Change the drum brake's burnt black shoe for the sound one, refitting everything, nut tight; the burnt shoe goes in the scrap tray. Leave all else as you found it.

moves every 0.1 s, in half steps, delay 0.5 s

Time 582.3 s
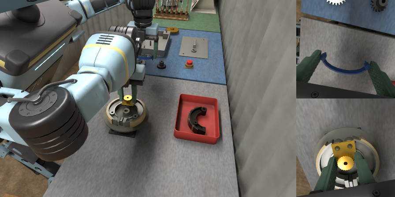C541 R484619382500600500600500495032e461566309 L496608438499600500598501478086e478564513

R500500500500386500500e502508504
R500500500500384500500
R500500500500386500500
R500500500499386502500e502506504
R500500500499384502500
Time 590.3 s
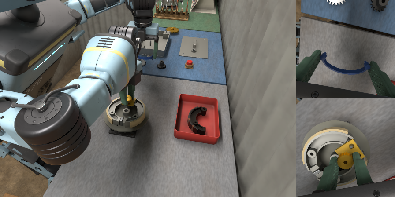C541 R484619382500600499564500577027e461569309 L496608438499600500598501478086e478564513

R501500503501536498500
R501500503501534498500
R501500503501540498500
R501500503502566497500e497488501
R501500503502592497500
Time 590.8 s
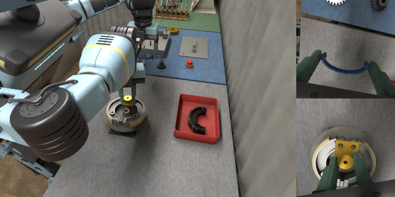C541 R484619382500600500600500509027e461567309 L496608438499600500598501478086e478564513

R501500503499604497500
R502500501499608497500e498484503
R502500501500610496500
R502500501500608496500e497480505
R502500501499608497500
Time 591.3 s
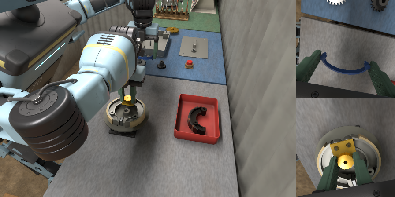C541 R484619382499600500594501466027e461565309 L496608438499600500598501478086e478565513

R502500501501608498500
R502500501501608498500e497482505
R502500501499604497500
R500500500500460500500
hold
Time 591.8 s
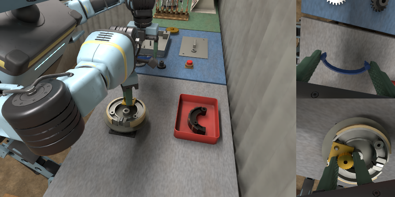C541 R484619382500600500523500403027e460562309 L495608438499600500598501478086e478564513

hold
hold
hold
R497500501500512500500
R497500501500524500500
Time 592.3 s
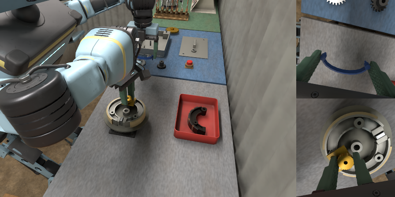C541 R484619382500600500457500410027e459559310 L496608438499600500598501478086e478564513

R497500501501520503500
hold
R499500502500502500500
hold
hold
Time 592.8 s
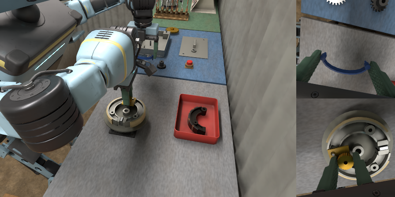C541 R484619382500600500478500402027e459560310 L496608438499600500598501478086e478564513

R498500499500544500500e497490501
R498500499500588500500
R500500500498604499500e495478504
R500500500500500500500
hold
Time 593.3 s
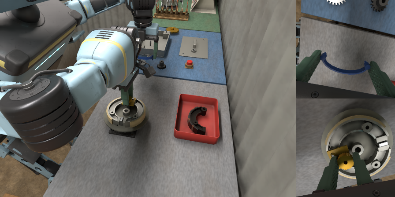C541 R484619382500600500470500405027e459560310 L496608438499600500598501478086e478564513

hold
hold
hold
R500500500500500500500
R500500500500512500500
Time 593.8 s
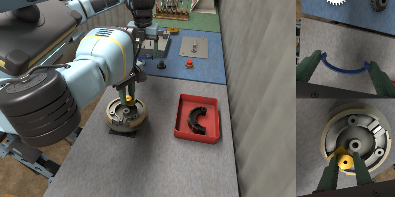C541 R484619382500600500440500420027e459558310 L496608438499600500598501478086e478564513

R500500500500524500500
R500500500500520500500
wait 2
R501500498500504500519
hold
R500500500
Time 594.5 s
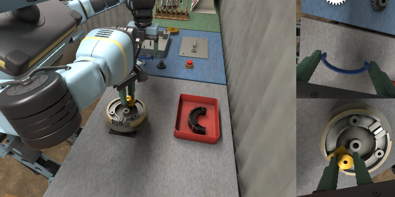C541 R484619382500600501436500423026e459559310 L496608438499600500598501478086e478564513

hold
R500496500 L499500497
R498478499 L496502483
R498460492 L491504461
R491458454 L486506432
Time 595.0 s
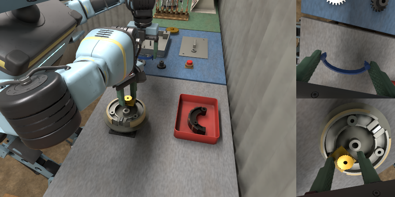C541 R484619382500600501433500426046e459559310 L496608438499600500598501478086e478564513

R485466412e454486423 L482508408
R479474383e436492403 L480510390
R476480374e425502398 L477512383
R474482370 L475512382498500499500
R472482371 L475512382e522492386
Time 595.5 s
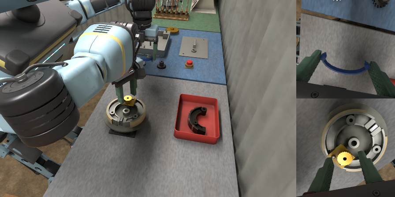C541 R484615381500600500433500426045e458557309 L495609434499600500598501478086e480564510

R474484372 L475512382e513492385
R475484371 L477510386e504494384
R476484376 L479510402
R478484389 L484512421
R485488419 L489512443
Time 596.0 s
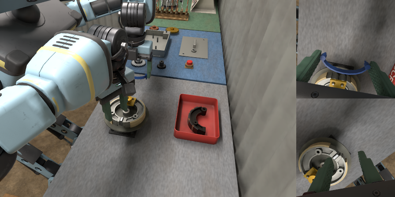C541 R478608352500600501433501426045e440556285 L489612406500600501598501478086e491562483

R490492449 L493512455
R496498476 L494512465
L495512471
L496506483
hold
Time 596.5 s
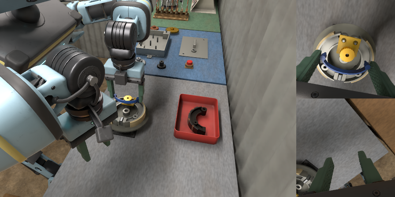C541 R471604318500600501433501426045e416563267 L482615378500600500598500478086e492561455

hold
hold
hold
L500502500
L501504498
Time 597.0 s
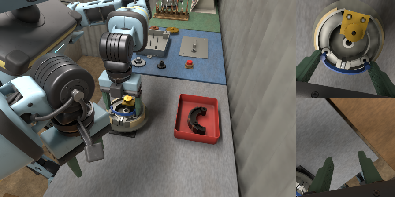C541 R469603311500600500433500426045e411564265 L481618369500600500598500478086e490563446

L501504498
L500504500
L500506500
L500508500
L500510500
L500512500
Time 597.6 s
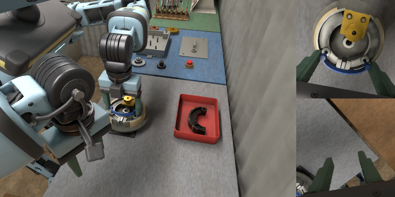C541 R469603312500600500432500426045e411564265 L481618369500600500598500478086e490563446

L500512500
L500510500
L499510502
hold
L500500500
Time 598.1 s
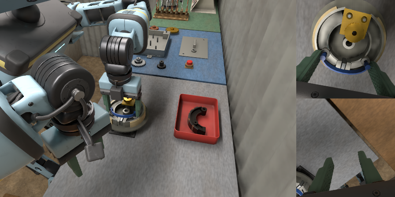C541 R469603312500600500432500426045e411564265 L481620369500600500598500478086e491564446

hold
hold
hold
hold
hold
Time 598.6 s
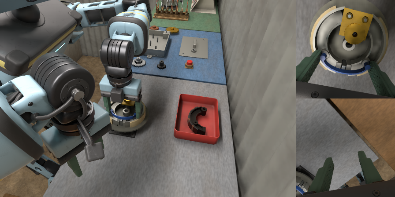C541 R469603312500600500432500426045e411564265 L481622369500600500598500478086e491565446

L500500500500500500518
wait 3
L499496502
L499478502
L501456498
L501432491
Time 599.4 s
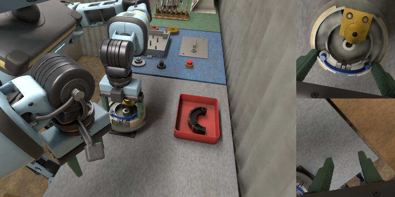C541 R469603312500600500432500426045e411564265 L481622369500600500598500478104e491565446

L496412483
L495404478
L494408475
L496432481
L496456488
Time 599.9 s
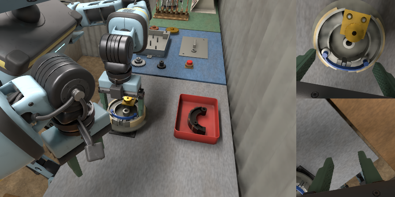C541 R469603312500600500432500426045e411564265 L481617369500600500598500478104e490563446

L499480494
hold
hold
hold
hold
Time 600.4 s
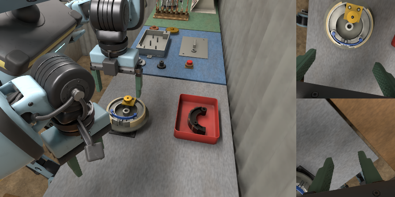C541 R469603311500600500432500426045e411564265 L479594363500600500598500478104e485552440

hold
hold
hold
hold
hold
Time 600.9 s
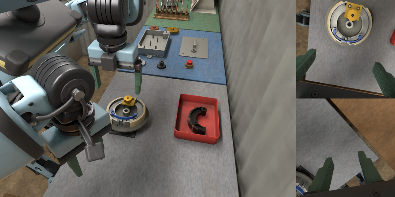C541 R469603312500600500432500426045e411564265 L479591363500600500598500478104e484551439

hold
hold
hold
hold
hold
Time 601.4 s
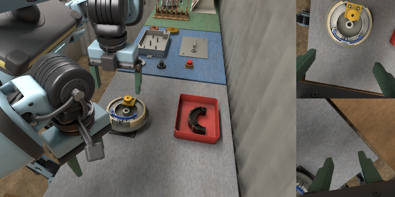C541 R469603312500600500432500426045e411564265 L479592363500600500598500478104e484551439

done
